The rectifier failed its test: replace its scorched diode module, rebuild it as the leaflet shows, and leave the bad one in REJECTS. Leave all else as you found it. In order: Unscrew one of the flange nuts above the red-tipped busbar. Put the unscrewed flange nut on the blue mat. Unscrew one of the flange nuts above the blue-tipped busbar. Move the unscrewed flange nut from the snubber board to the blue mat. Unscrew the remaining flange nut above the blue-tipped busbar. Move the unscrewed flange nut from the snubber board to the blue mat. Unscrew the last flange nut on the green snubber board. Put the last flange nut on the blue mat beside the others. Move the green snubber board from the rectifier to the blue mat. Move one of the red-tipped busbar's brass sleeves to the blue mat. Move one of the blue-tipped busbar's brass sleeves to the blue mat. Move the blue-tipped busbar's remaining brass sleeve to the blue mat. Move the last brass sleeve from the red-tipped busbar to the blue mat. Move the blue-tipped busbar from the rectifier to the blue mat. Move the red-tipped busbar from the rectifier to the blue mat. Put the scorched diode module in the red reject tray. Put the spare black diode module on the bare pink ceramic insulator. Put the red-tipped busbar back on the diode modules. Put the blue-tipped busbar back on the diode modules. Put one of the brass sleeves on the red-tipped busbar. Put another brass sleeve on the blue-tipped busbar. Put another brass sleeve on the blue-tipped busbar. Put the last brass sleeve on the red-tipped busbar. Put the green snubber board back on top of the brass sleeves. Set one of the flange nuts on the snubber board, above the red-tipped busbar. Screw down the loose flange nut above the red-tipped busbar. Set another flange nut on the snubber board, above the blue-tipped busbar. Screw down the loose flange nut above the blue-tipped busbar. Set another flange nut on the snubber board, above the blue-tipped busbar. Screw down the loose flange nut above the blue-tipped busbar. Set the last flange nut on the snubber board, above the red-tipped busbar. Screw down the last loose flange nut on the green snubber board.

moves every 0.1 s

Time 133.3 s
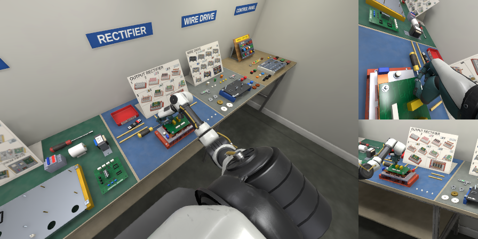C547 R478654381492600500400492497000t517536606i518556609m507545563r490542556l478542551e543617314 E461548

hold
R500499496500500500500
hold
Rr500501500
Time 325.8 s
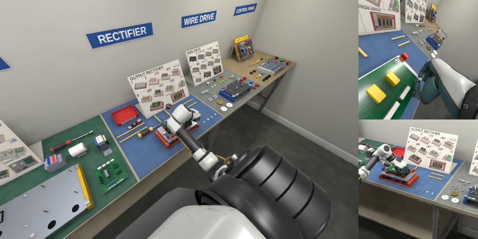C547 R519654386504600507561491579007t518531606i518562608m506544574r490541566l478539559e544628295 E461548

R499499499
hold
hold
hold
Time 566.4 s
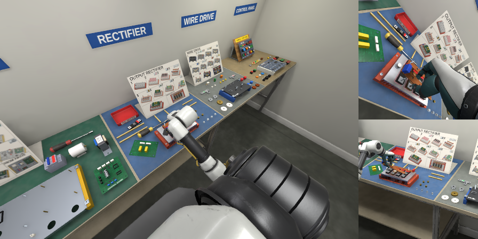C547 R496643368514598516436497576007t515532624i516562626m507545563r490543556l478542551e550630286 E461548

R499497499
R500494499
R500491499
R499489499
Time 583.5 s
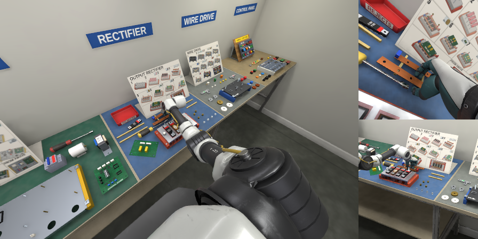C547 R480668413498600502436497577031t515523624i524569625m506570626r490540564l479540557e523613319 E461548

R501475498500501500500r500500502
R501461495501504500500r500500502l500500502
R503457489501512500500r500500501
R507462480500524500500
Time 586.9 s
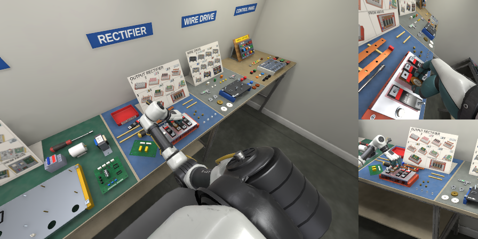C547 R494649380504600503576495565023t515528624i524566625m507566625r490540559l479540553e512625295 E461548

R500479499
R500483499
R500488499r499501499l500501499
hold
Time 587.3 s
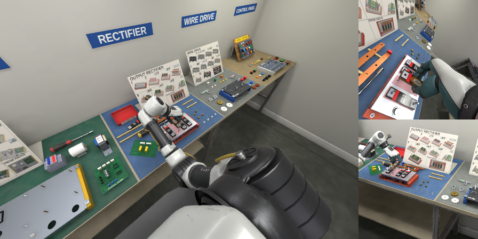C547 R494642380504600503576495565023t515528624i524566625m507566625r490541557l478541552e510624297 E461548

hold
Rr500502499
hold
B500499505
B500497516
B499494528
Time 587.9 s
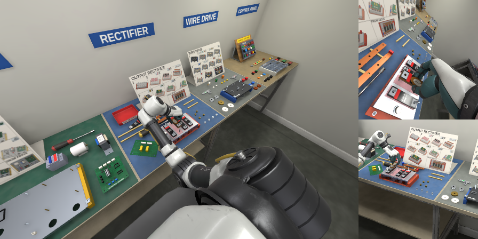C547 R494642380504600503576495565023t515528624i524566625m507566625r490543556l478542551e511624297 E461548

B499492540
B499490551
B500488560
B500487567
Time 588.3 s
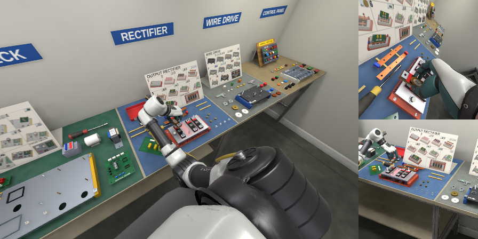C547 R494642380504600503576495565023t515528624i524566625m507566625r490543556l478542551e510624297 E461548

B499486573
B499485578
B499484579
B500485578
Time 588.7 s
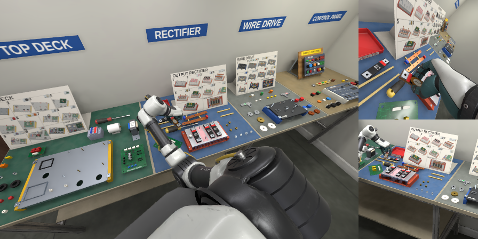C547 R494642380504600503576495565023t515528624i524566625m507566625r490543556l478542551e510624297 E461548

B500485576
B499486573
B499487566
B500489557
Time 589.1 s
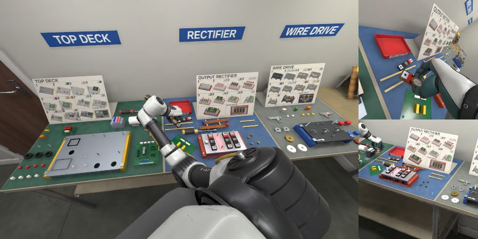C547 R494642380504600503576495565023t515528624i524566625m507566625r490543556l478542551e510624296 E461548

B500490548
B499493538
B499495526
B500497513
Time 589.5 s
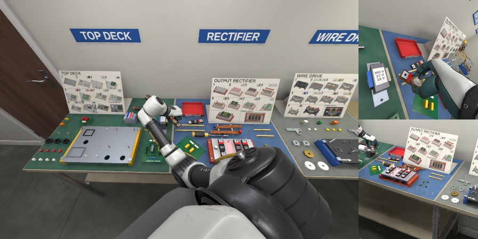C547 R494642380504600503576495565023t515528624i524566625m507566625r490543556l478542551e510624296 E461548

hold
hold
B500500500
E492504
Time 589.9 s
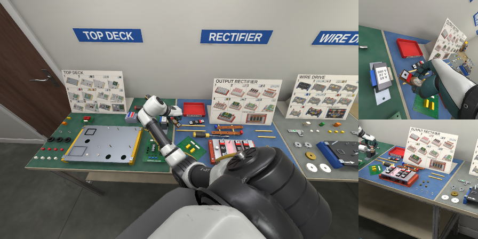C547 R494642380504600503576495565023t515528624i524566625m507566625r490543556l478542551e510624297 E461548

E477510
E465515
E468514
hold
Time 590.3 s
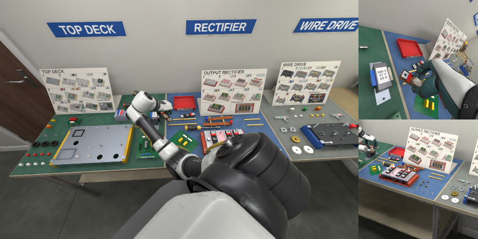C550 R478642379503600504568495573023t515528624i524566625m507566625r490543556l478542551e503623298 E454551

hold
hold
hold
hold
hold
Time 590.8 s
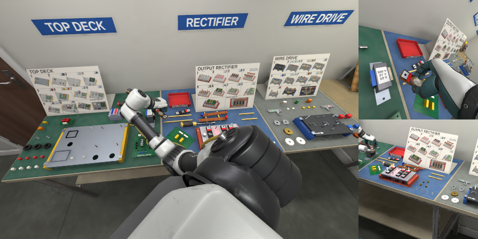C551 R474641378503600504566495575023t515528624i524566625m507566625r490543556l478542551e501623298 E453552

R505500509500497500500
R511503521500494500500
R519506535500491500500
R523508545500488500500
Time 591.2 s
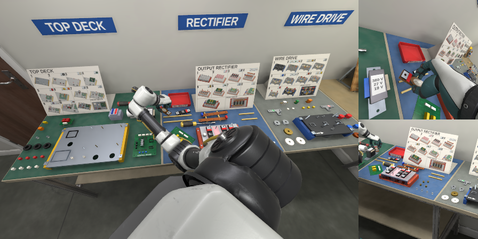C551 R479644389503600504558495581023t515528624i524566625m507566625r490543556l478542551e507623304 E453552

R526509552501487500500
R527509554501486500500
R528509554501485501500
R527508554501485501500
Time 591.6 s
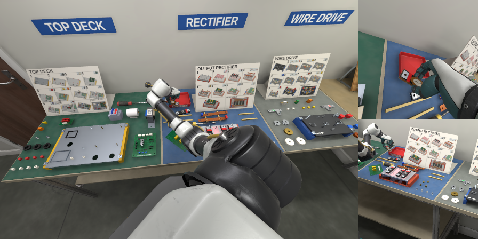C551 R490649412502600504541495591023t515528624i524566625m507566625r490543556l478542551e519618317 E453552

R527508554501486500500
R526510551501487500500
R520515539501490501500
R513519523501493501500
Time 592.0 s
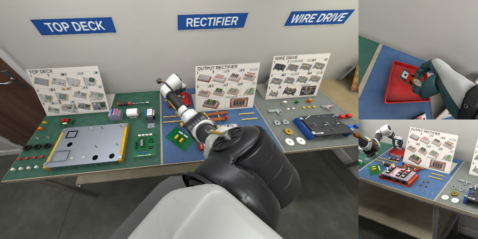C551 R499656431501600504525496597023t515528624i524566625m507566625r490543556l478542551e522608328 E453552

R505523509
R501524502
R499520498
R499515498
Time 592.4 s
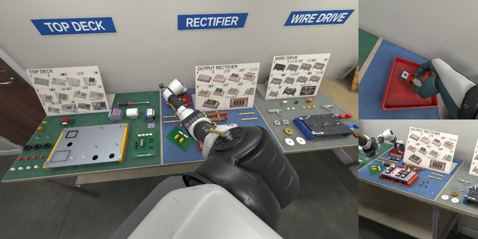C551 R500665433501600504523496597023t515528624i524566625m507566625r490543556l478542551e518606330 E453552

R499507498t503521494i499491498m499490497
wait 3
R500499498t502515495i499493498m499492497
Rt501505499i500497499m500497499
Rt500499500i500501500m500501500
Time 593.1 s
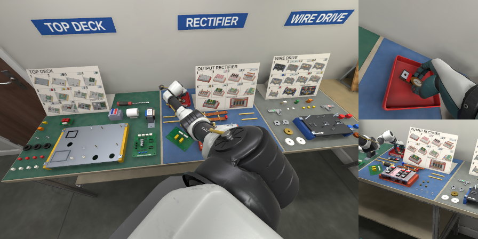C551 R500667433501600505523495597024t516527625i524566625m506566625r490543556l478542551e517606330 E453552

Rt500497500i500503500m500503500
Rt500497500i500504500m500504500
hold
Rt500498500m500501500r500499502l500499501
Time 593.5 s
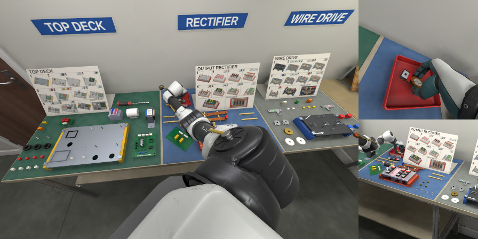C551 R500667433501600505523495597031t515524625i524570626m506570625r490543556l478542551e517606330 E453552

Rr500497503l500498503
R501494498i500499500r500498506l501497504
R501481498r500499505l501499505
R501467497501499500500
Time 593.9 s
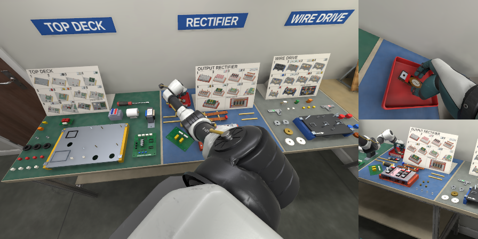C551 R500662433501600505523495597032t515523624i524570626m506570625r490540562l479539556e519607330 E453552

R504467490501495500500r500500502l500500503
R509477480500489500500r500500502
R514489469499483500500r500500502
R517497461499478500500r500500502l500500501
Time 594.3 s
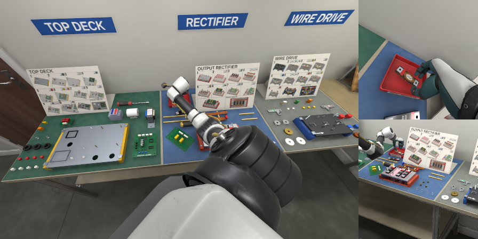C551 R504655424500600506506494600032t515523624i524570626m506570625r490540565l478539559e535612325 E453552

R518502456500475500500
R518502454500474500500r500500501
R514508461499478500500
R509515473499484500500
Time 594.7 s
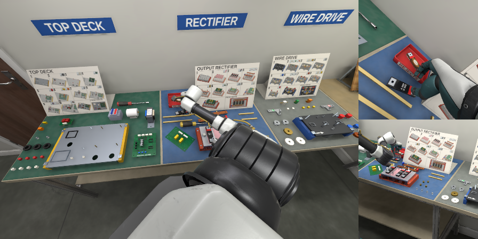C551 R510658408499600506473494596032t515523624i524570626m506570625r490540566l478539559e564609317 E453552

R504518486499492501500t500501500
R501516495
R500510499
hold
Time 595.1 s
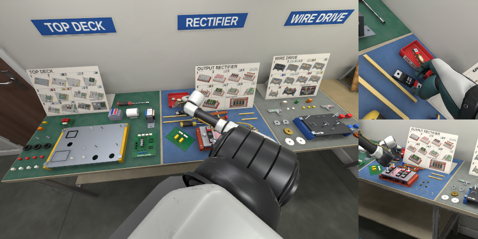C551 R511664405498600505469495595031t515524624i524570626m506570625r490540566l478539559e567609314 E453552

hold
hold
R499503499
R499507499
R499509499
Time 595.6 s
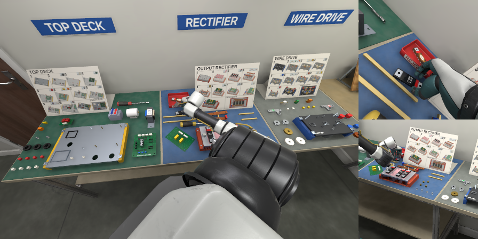C551 R511666405498600505469495595031t516524624i524570626m506570625r490540566l478539559e566611314 E453552

R500507499
R500504499
hold
Rt499499500
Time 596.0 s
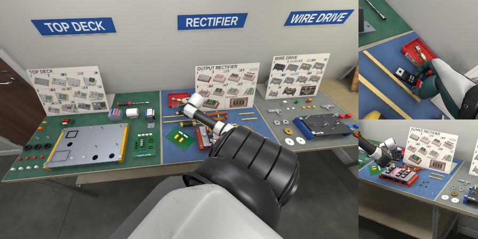C551 R511668405498600505469495595030t515525624i524570626m506570625r490540566l478539559e565612313 E453552

hold
Rt499504500i499494500m500495500
hold
Rt500505500i500494500m500495500
Ri500497499m500498499
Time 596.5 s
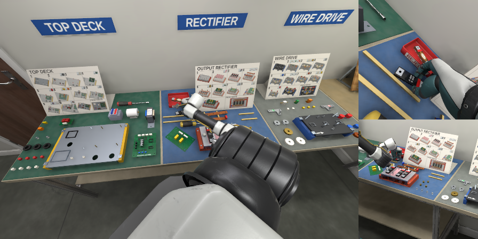C551 R511668405498600505469495595025t515526625i524566626m506566626r490540566l478539559e565612313 E453552

Rt501511497i499494498m500495498r500500498l501500499
Rt502519494i498491497m499492497r500500497l501500497
R499497499t502521493i498490497m499491497
R499491499t502521494i499489497m499490497r500500497l501500497
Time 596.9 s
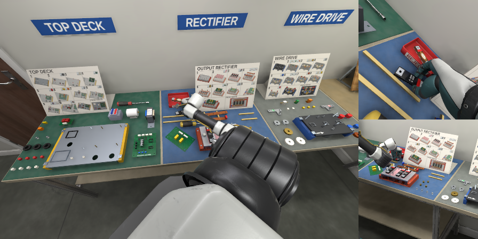C551 R511668405498600505469495595023t515528624i523565626m506566625r490540563l479539557e565612313 E453552

R499484499500499499500r500500497
R496478498500495500500l500501498
R492475495500489500500m500491496r500500497l500500498
R485476491500478500500
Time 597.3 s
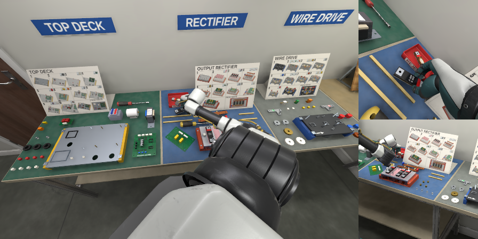C551 R509659404498600505458495591023t515528624i524565626m506565625r490540559l479540554e569607315 E453552

R479478486500469500500r500501497l500501498
R475478485500463500500
R474479484500461500500
R473478484500461501500r500501499l500501499
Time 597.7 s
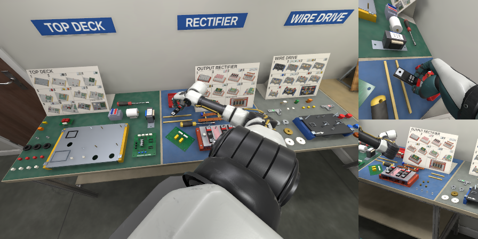C551 R499651398497600504418495557023t515528624i524565626m506565625r490541557l479541552e574597322 E453552

R473478484499462501500
R474479485499463500500
R476481486499466500500r499501499l500500499
R481485489500474501500
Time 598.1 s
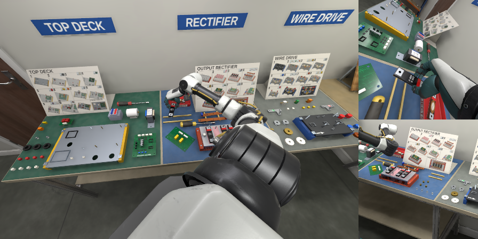C551 R490644392495600501401495511023t515528624i524565626m506565625r490542556l478542551e567596328 E453552

R487489492500482501500
R494494496499491500500
R498496498
hold
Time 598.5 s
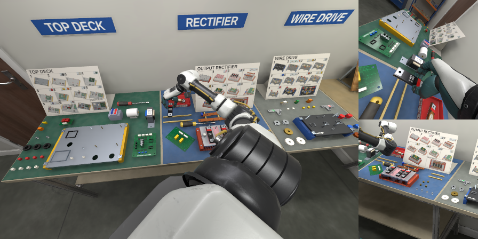C551 R488642391495600500400495499023t515528624i524565626m506565625r490542556l478542551e561598329 E453552

hold
B500501497
B500502489
B501504477
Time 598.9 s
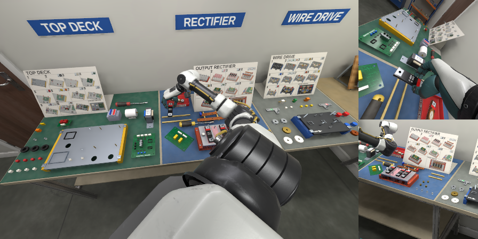C551 R487642390495600500400495499023t515528624i524565626m506565625r490542556l478542551e561598330 E453552

B501507465
B502510454
B502512445
B503513435
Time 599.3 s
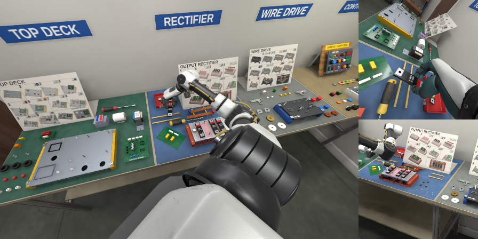C551 R487642390495600500400495499023t515528624i524565626m506565625r490542556l478542551e560598331 E453552

B503514429
B503515424
B503516422
B503516421
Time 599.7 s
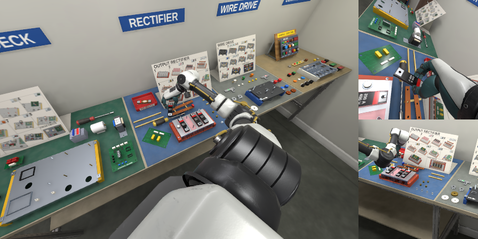C551 R487642391495600500400495499023t515528624i524565626m506565625r490542556l478542551e559598332 E453552

B503515423
B503515426
B503514433
B503512439
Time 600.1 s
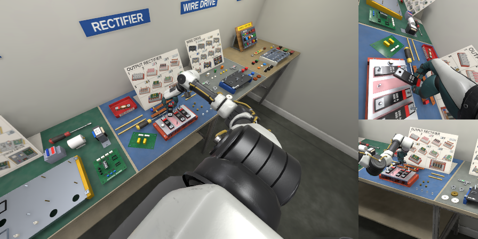C551 R488642391495600500400495499023t515528624i524565626m506565625r490542556l478542551e560598332 E453552

B502510448
B501509458
B501506470
B501504481
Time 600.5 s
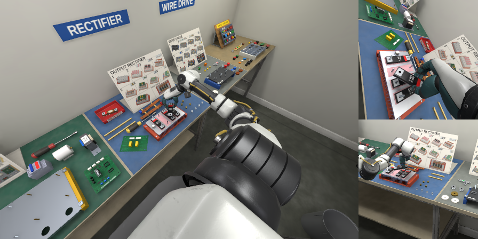C551 R488642391495600500400495499023t515528624i524565626m506565625r490542556l478542551e561598331 E453552

hold
hold
hold
hold
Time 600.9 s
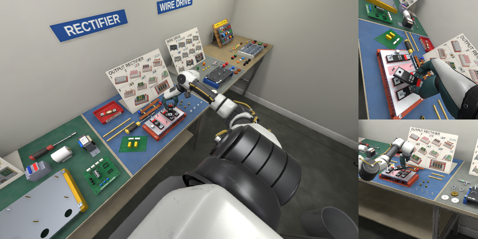C551 R488642391495600500400495499023t515528624i524565626m506565625r490542556l478542551e562598329 E453552

hold
hold
E508496
E523489
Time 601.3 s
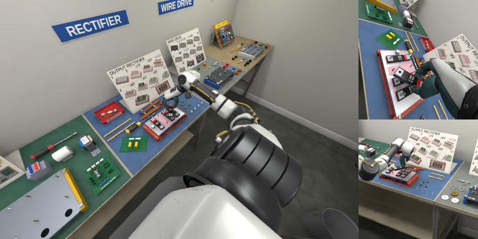C550 R490642391495600500400495501023t515528624i524565626m506565625r490542556l478542551e563598329 E453551

E533484
E529485
hold
hold
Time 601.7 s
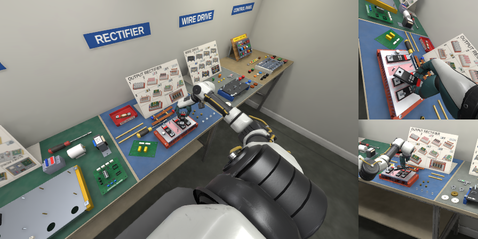C547 R507643390495600500401495512023t515528624i524565626m506565625r490542556l478542551e573599320 E460548

hold
hold
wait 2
R494498497500493500500
R488498494500484500500
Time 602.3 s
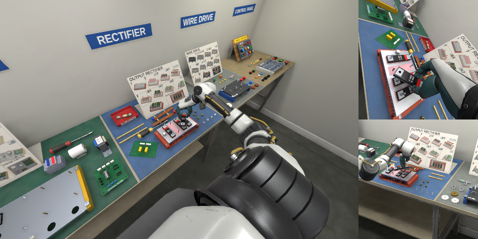C547 R507643390495600500401495509023t515528624i524565626m506565625r490542556l478542551e572600321 E460548

R480498491500474500500
R475497490500467500500
R471497488500463500500
R471498488500462500500
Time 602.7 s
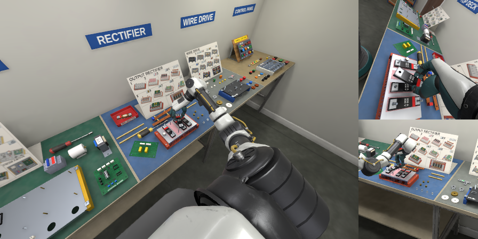C547 R498643386495600498406495466023t515528624i524565626m506565625r490542556l478542551e553605326 E460548

R476502489500468500500
R482506491500476499500
R491510494500487499500
R498511497
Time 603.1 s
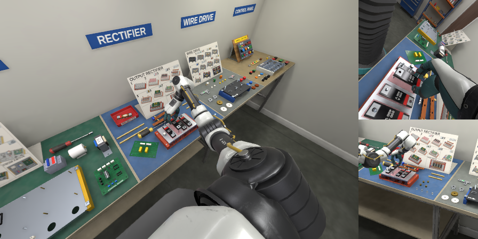C547 R491646383496600497424495435023t515528624i524565626m506565625r490542556l478542551e535605329 E460548

R501507498
hold
hold
hold
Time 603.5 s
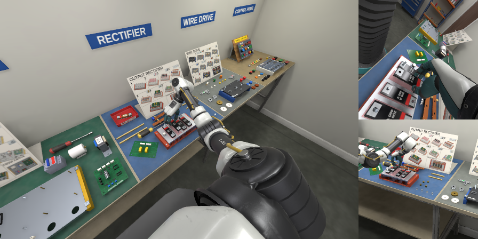C547 R491649383496600497424495435023t515528624i524565626m506565625r490542556l478542551e534605329 E460548

R500501500497500499500
R500504500495500498500t503521493i498488496m500492497r500501500
R499505500496501499500
R499505499
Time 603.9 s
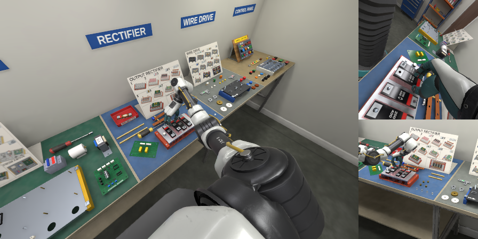C547 R491651383498600492424493436023t515528624i524565625m507565625r490543556l478542551e531603330 E460548

R500502498500500500500
hold
hold
hold
R500503498
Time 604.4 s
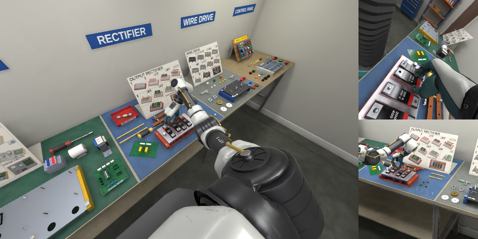C547 R491652383498600491424493436023t515528624i524565625m507565625r490543556l478541551e530603330 E460548

R500507498500499500500
R500509498
R499507498
R500504498
